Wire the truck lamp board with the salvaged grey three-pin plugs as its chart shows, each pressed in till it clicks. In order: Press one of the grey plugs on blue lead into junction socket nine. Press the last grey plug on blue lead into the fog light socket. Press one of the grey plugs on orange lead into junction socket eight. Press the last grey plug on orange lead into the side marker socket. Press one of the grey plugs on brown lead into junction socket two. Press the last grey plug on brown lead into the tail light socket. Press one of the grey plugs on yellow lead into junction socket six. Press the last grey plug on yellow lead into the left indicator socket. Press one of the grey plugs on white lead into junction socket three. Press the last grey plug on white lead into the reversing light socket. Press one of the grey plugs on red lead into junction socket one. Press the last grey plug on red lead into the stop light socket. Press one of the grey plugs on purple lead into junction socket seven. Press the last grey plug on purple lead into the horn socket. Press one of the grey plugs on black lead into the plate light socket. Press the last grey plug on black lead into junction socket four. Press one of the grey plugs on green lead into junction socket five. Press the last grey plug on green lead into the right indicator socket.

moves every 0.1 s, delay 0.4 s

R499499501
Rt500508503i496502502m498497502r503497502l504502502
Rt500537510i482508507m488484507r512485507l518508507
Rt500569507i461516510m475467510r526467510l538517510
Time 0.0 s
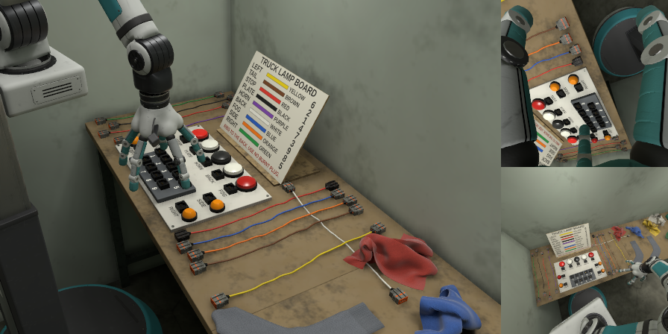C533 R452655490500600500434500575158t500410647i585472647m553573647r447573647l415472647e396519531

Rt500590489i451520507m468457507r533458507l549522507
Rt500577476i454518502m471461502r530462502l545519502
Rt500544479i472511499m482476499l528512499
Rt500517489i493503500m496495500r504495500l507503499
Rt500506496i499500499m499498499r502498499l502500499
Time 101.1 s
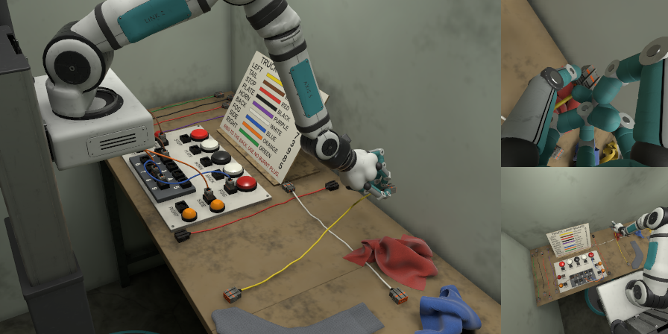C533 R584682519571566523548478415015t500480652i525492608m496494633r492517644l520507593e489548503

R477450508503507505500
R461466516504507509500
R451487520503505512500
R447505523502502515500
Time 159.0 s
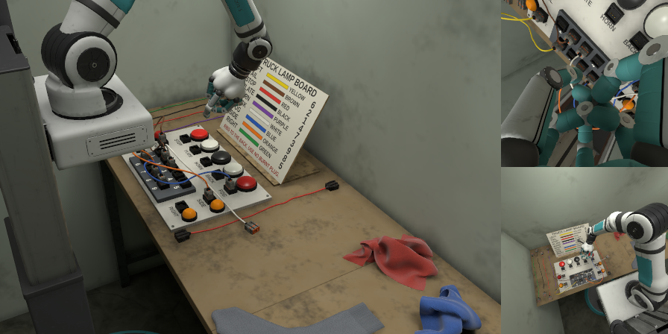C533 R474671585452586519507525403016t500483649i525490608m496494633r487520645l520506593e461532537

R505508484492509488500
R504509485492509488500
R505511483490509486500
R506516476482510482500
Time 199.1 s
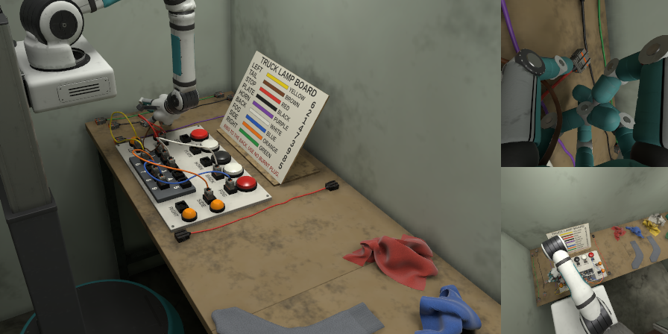C533 R416714664446558561560475576028t500465647i525490608m496495633r486519647l520506593e444576620

R498513501
R499508499
R500502499501500500500
hold
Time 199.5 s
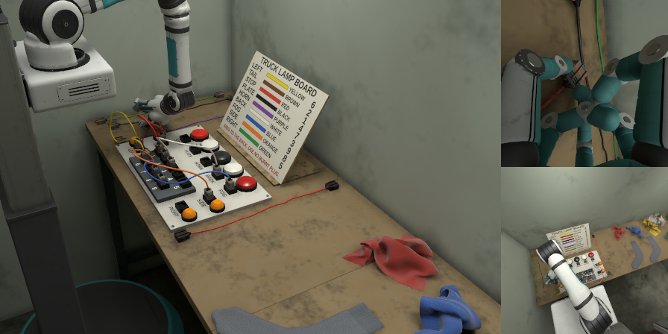C533 R410719670443556560558476578028t500465647i525490608m496495633r486519647l520506593e439583626

hold
R499499499t500511500r505494500
Rt500511503r509488494
Rt500514501r510486491
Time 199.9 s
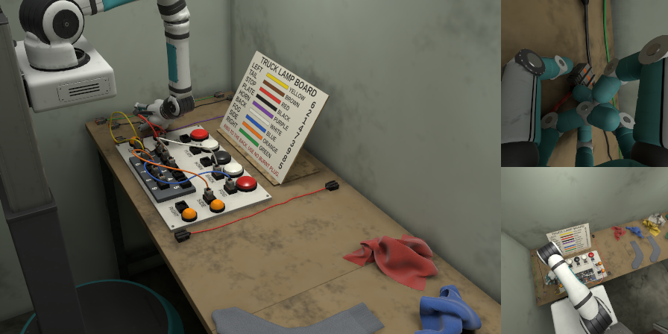C533 R409722671443556560558476578028t500465647i525490608m496495633r486519647l520506593e440585626

Rt500517497r510487491
Rt500521494r508486490
Rt500522492r506485490
Rt500521492r504482489
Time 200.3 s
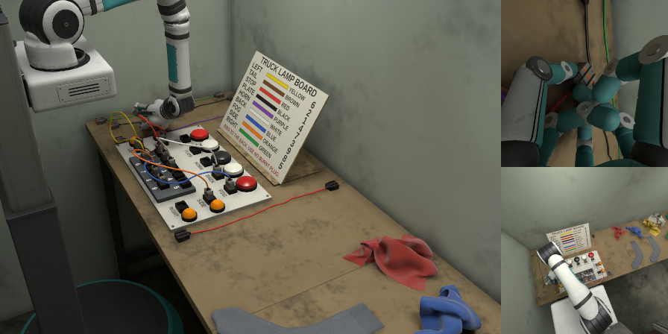C533 R409722671443556560558476578017t500473649i525490608m496495633r491514645l520506593e440585626

hold
Rt500519492r504480488
hold
hold
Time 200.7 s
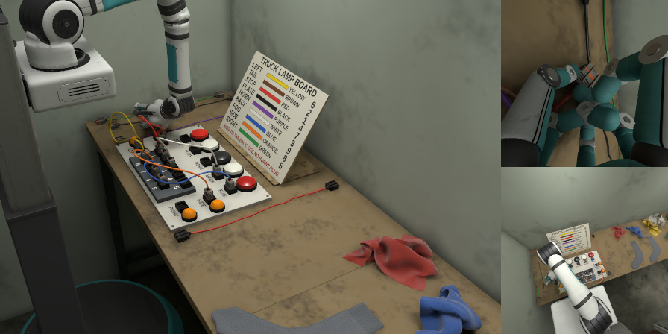C533 R409722671443556560558476578015t500478651i525490608m496495633r495516644l520506593e440585626

R500487499
R500475498499501500500
R503467496496504497500
R506465493491508493500
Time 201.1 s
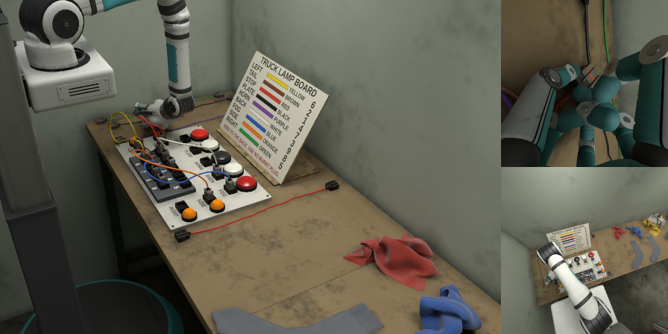C533 R409722671443556560558476578015t500478652i525490608m496495633r494516644l520506593e440585626

R509469491484514488500
R511476489478519484500
R514481486475521482500
R518484483475523482500
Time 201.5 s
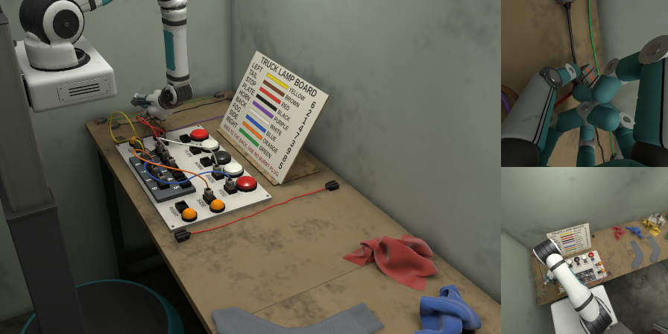C533 R411710669450563559562478576015t500478652i525490608m496495633r494516644l520506593e436569624

R517488484478522486500
R514493487481520490500
R514496490483520492500
R516497489482524494500
